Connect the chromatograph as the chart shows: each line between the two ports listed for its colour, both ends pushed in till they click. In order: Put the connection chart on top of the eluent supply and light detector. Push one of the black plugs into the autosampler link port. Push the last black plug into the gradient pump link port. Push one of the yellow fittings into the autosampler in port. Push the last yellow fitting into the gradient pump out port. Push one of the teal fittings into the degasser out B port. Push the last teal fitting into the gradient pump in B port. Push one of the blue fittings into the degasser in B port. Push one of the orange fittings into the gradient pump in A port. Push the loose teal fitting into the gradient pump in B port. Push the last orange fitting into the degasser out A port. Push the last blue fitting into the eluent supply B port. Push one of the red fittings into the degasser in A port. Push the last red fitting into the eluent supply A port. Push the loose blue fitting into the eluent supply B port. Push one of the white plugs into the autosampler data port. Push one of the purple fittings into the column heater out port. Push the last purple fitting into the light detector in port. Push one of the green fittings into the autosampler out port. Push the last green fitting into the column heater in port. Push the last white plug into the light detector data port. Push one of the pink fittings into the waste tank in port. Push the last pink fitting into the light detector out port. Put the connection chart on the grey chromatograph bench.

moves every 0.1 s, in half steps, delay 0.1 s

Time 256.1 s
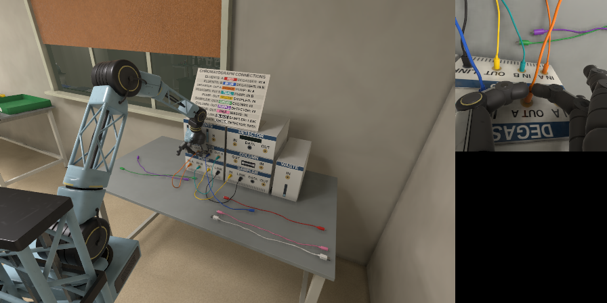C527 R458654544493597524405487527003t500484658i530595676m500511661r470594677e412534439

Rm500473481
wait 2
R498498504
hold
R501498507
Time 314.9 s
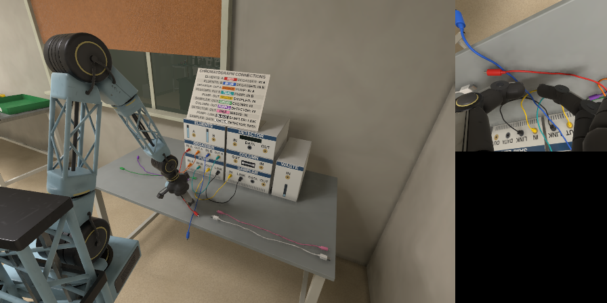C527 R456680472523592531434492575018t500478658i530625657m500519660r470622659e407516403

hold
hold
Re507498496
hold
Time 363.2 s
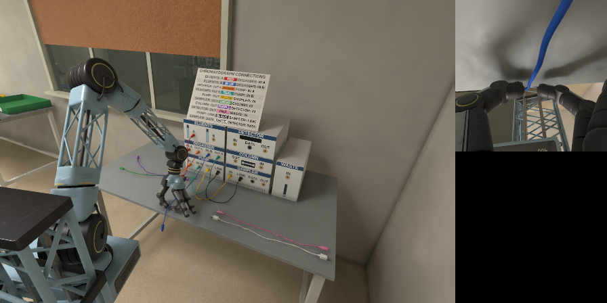C527 R437690466490592463589491455019t500478658i530623658m500519660r470625657e390535443

Rm500495500
Rt500504500m500495500
Rt500504500m500495500
Rt500504500m500495500
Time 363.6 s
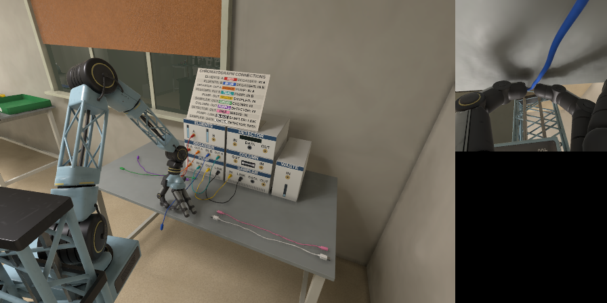C527 R437690466490592463589491455008t500482658i530623658m500513660r470625657e390535443

Rt500504500m500495500
Rt500504500m500495500
Rt500505500m500495500
Rt500506499m500494499
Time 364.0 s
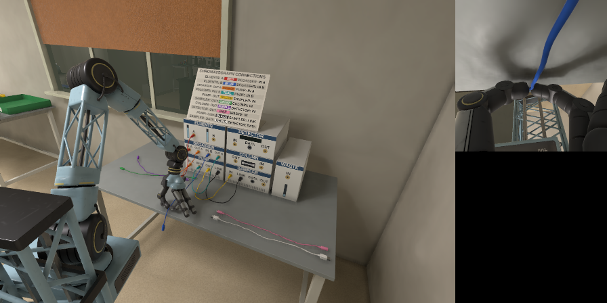C527 R437690466490592463589491455001t500485659i530623658m500509661r470625657e390535443

R498496501t500503498i500501499m500496498
R500484503t500509494i500499501m500485491r500495504
R502466506t500515490i500495504m500477484r500493506
R504448507t500518487i500492507m500473480r500492506
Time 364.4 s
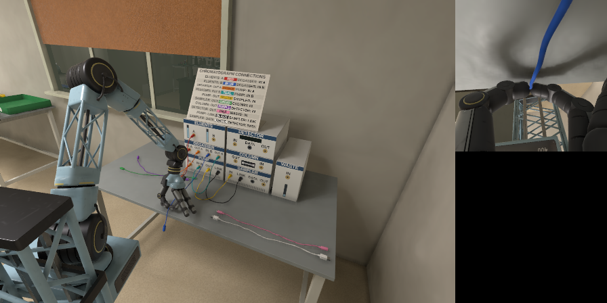C527 R437687466490592463589491455000t500487659i530622659m500507660r470622659e390534441

R505438509t500517488i500492507m500475481r500492506
R509434516i500492506m500475482r500492506
R511436525i500493505r500492505
R513442533r500492505e497492487
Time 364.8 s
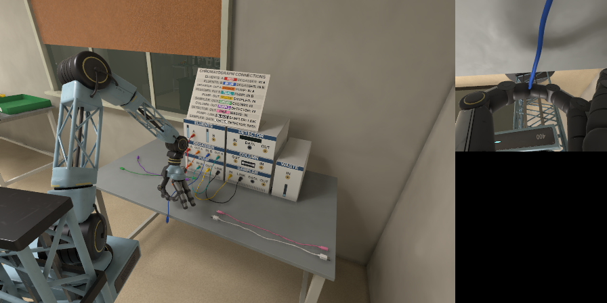C527 R438674469490593464589491454000t500488658i530611668m500506660r470613666e390529433

R516450534i500499500r500492505e497498497
R514462528r500492504
R510474520r500492504
Ri500504497r500493504
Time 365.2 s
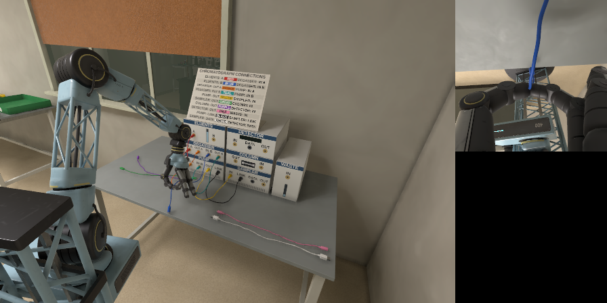C527 R441664475490592463589491454000t500488658i530603673m500506660r470602672e389528432

R503498503
R500500500r500495503
hold
hold
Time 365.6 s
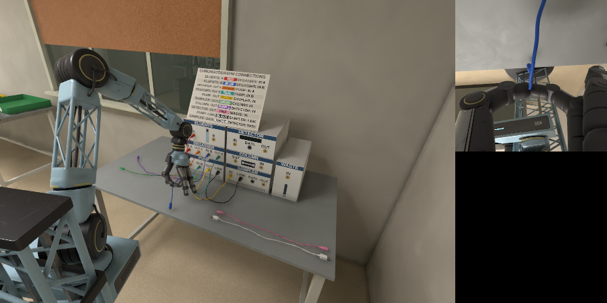C527 R441663476490592463589491455000t500488658i530602674m500506660r470596676e389528432

hold
hold
hold
hold
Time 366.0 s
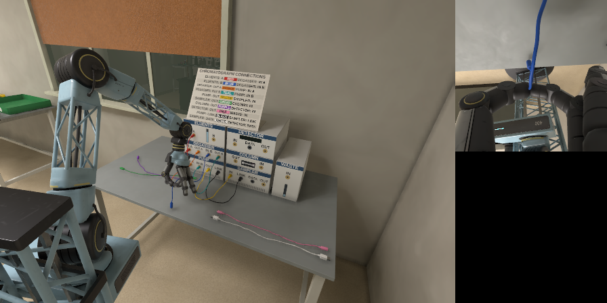C527 R441663476490592463589491455000t500488658i530602674m500506660r470595676e389528432

hold
hold
hold
hold
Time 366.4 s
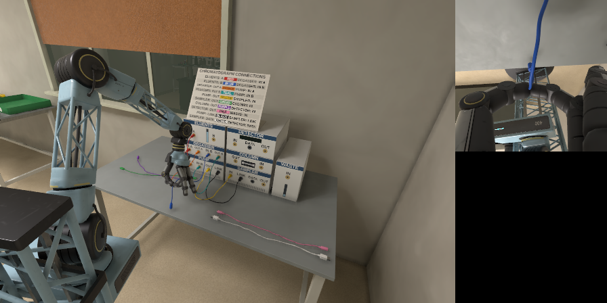C527 R441663476490592463589491455000t500488658i530602674m500506660r470595676e389528432

hold
hold
hold
hold
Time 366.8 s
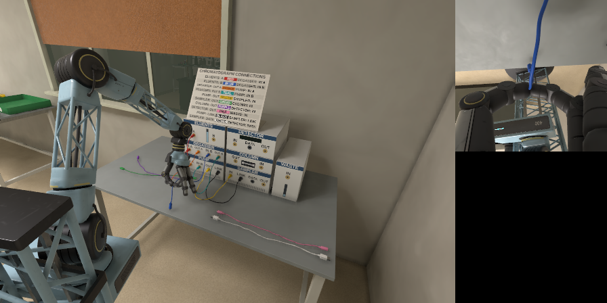C527 R441663476490592463589491455000t500488658i530602674m500506660r470595676e389528432

hold
hold
hold
hold
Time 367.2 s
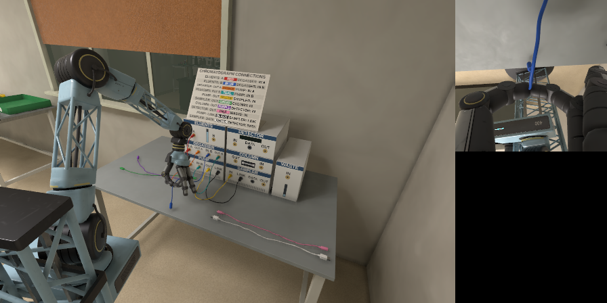C527 R441663476490592463589491455000t500488658i530602674m500506660r470595676e389528432

hold
hold
hold
hold
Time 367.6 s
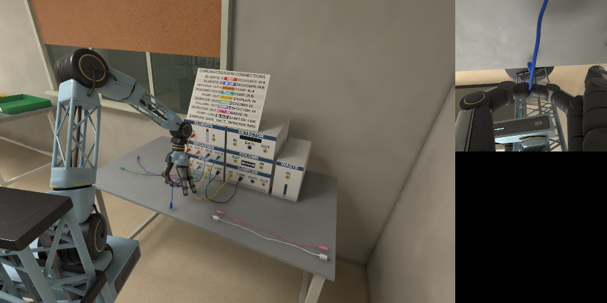C527 R441663476490592463589491455000t500488658i530602674m500506660r470595676e389528432

hold
hold
hold
hold
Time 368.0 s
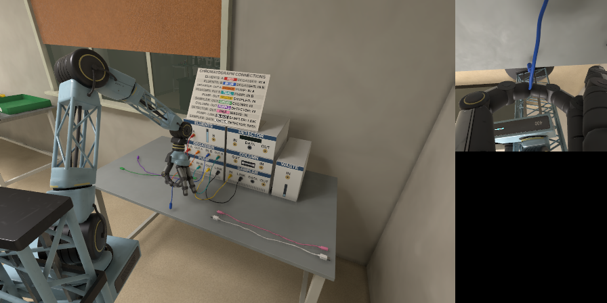C527 R441663476490592463589491455000t500488658i530602674m500506660r470595676e389528432

hold
hold
hold
hold
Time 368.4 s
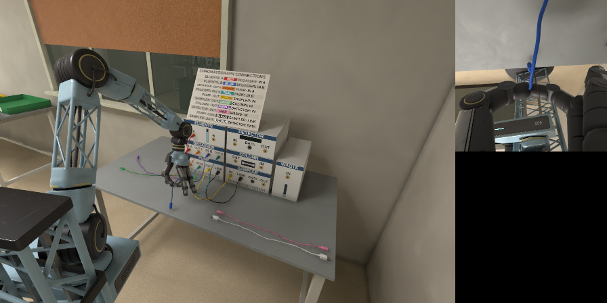C527 R441663476490592463589491455000t500488658i530602674m500506660r470595676e389528432

R506508513502500499500
R512520526504500499500
R518536535506500498500
R519546537507500496500
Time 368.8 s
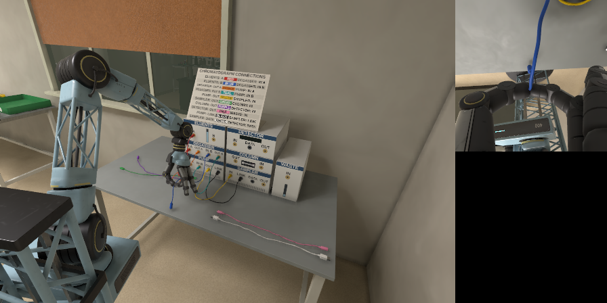C527 R443666480491593465589492454000t500488658i530602674m500506660r470595676e390531437

R516554536507500496500
R515558532507498496500
R514558528507498496500
R512554526507500496500
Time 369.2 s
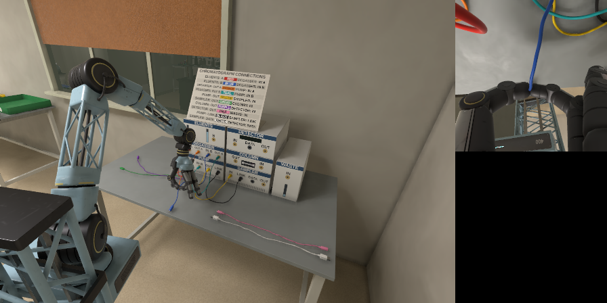C527 R446678487493595468589491455000t500488658i530602674m500506660r470595676e391538446

R510542520
R506530516504500499500
R504516507
hold
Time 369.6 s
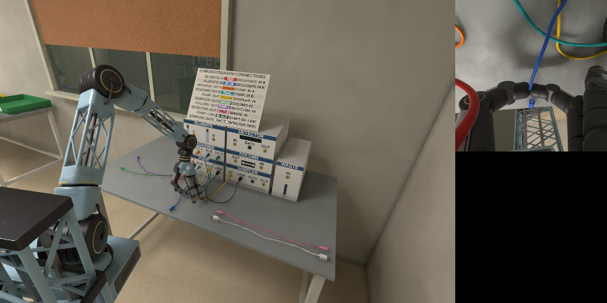C527 R448686491494596471589492455000t500488658i530602674m500506660r470595676e393542451

R500498500502500499500
R500498500
hold
R500502500t500515490i500506497m500478484r500502499
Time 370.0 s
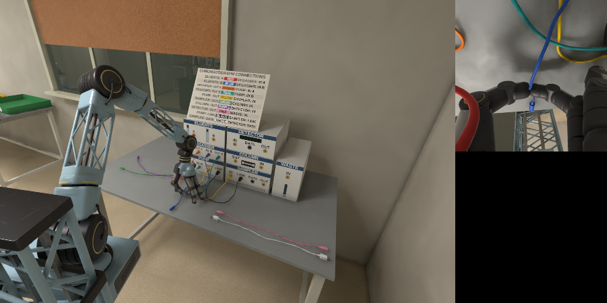C527 R448686491495596472589491455000t500488658i530602674m500506660r470595676e393542451

R500508500t500505495i500514491m500491492r500513493
R500510500t500493499i500518486m500509498r500524485
Rt500487500i500513490m500517500r500521486
Rt500486501i500510492m500517501r500515489
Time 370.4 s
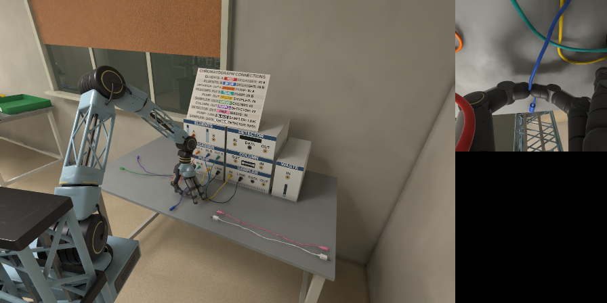C527 R448688491495596472589491454003t500485657i530616664m500511658r470611667e393542452

Ri500507494r500508494
Rt500496500m500504501r500505496
Rm500500501r500504497
Rt500501500i500504496m500499500
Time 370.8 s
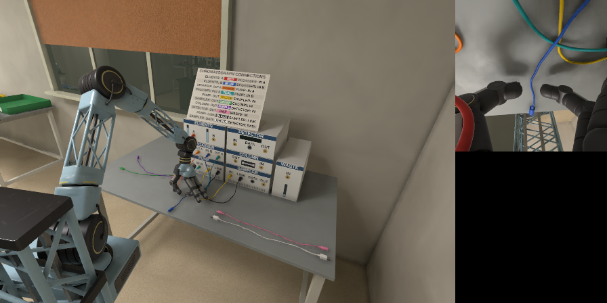C527 R448688491495596472589491454028t500474658i530621660m500525660r470623658e393542451

Rt500503500i500504497
R509498492t500505500m500496499
R521496484502500499500t500502499i500502498m500496498r500499501
R530492471503500497500t500499500i500501499m500499500
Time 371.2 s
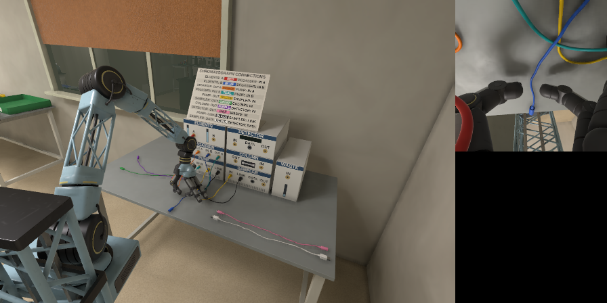C527 R450688490495596472589491455022t500477658i530624658m500522660r470625657e394542451

R530488458503500497500t500501500m500498500
R515486450t500504498i500498502m500493497r500498502
R494488447500500500500t500499500i500499500m500500501r500499500
R475490447497500503500t500500501i500500499m500500501r500501499
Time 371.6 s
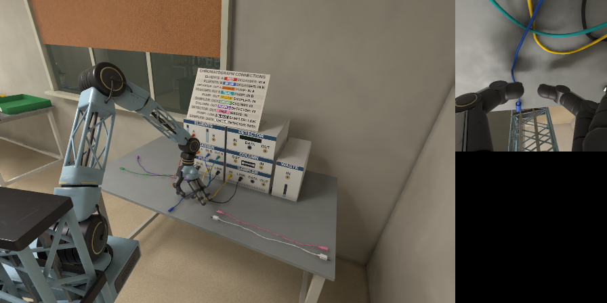C527 R454685482496596474589491454016t500478657i530624658m500517658r470624658e395537445

R469490447494500502500t500505499i500498502m500493498r500497502
R465492457491502502500t500501501i500502498m500500501r500502499
R455492467488506505500m500502501
R454494481485506508500
